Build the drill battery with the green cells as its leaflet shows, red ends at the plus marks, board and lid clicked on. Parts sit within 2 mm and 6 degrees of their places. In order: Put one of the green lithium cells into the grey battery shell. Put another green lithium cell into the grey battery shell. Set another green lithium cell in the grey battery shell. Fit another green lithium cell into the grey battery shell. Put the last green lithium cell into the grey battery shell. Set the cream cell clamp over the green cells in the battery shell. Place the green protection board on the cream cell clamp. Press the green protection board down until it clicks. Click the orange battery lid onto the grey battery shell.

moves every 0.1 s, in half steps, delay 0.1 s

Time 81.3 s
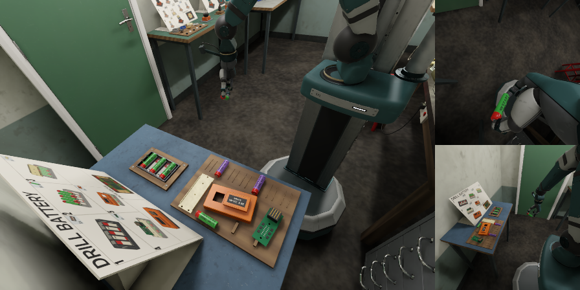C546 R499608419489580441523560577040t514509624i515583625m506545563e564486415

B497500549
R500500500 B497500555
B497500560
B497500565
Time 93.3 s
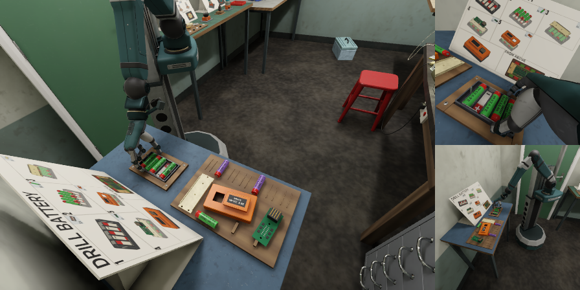C546 R432622353530594482448500415048t514503624i515588625m506544564e435504442

Ri501500500m500500506
Rt500501500m500501504
hold
hold
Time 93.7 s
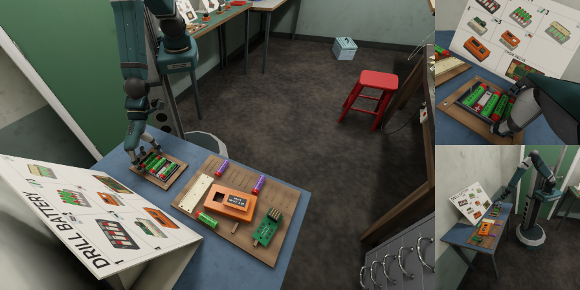C546 R432622353530594482448500415048t515503624i515590625m506543573e435504442

R500486500m500500501
R504470497499498502500
R519460482497484512500
R538458465496468522500
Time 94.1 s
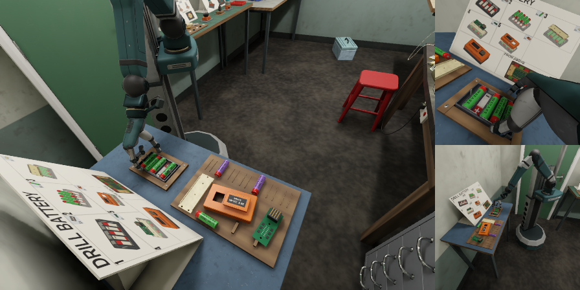C546 R432619352529594482448499415048t515503624i515590625m506543574e435503444

R551472451496458531500
R559488446495452535500
R563496446492452536500
R563498446490452535500
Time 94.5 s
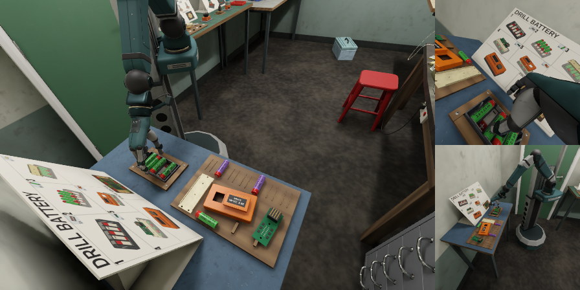C546 R442613343514598485477489403048t515503624i516590625m506543574e440504442

R565498446489452537500
R565498446489452539500
R565500446489454539500
R565500446487456538500
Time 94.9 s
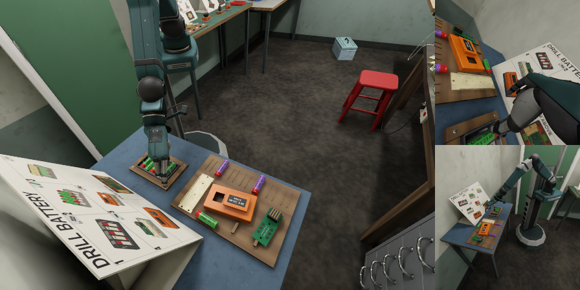C546 R456613329489597478523481405048t515503624i516590625m506543574e448513435

R565500446484456539500
R565500446484456539500
R565500446483456541500
R564502448483458541500
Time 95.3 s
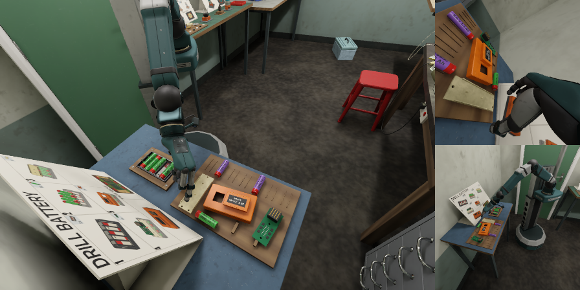C546 R469612316471588462558485420048t515503624i516590625m506543574e454522430

R561502449482460538500
R555502453483464536500
R542502467487474527500
R526500481491484515500
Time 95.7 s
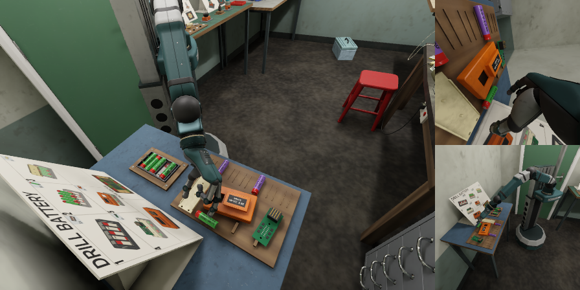C546 R479612305461574444579496439048t515503624i516590625m506543574e459531427

R512498493
R505500498499498502500
hold
hold
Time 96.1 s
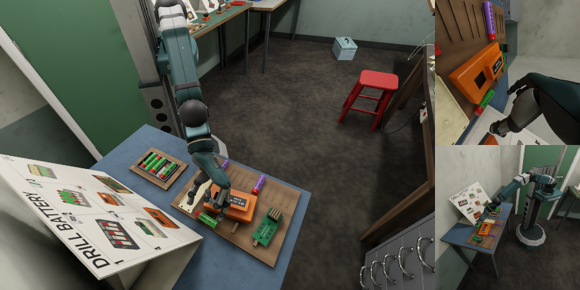C546 R483612302460568439584500445048t515503624i516590625m506543574e460535426

R499520502
R499540502501502498500
R500542500
R502532501
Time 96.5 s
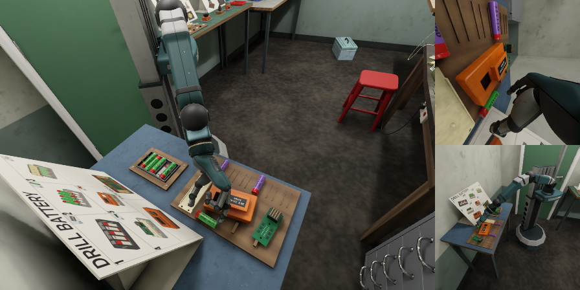C546 R482616303460569439583500445048t515503624i516590625m506543574e460537425

R502522501
R500514500
R500510500
hold
